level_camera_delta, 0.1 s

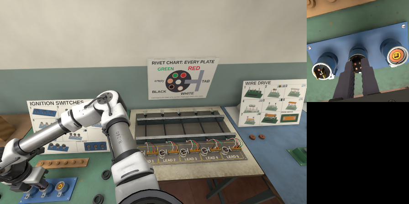R -467 605 163, -1 100 0, 100 1 6, 13. Base. Camera 677, 0 66 75, 100 0 0

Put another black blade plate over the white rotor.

R500507500500500500495 B500500500
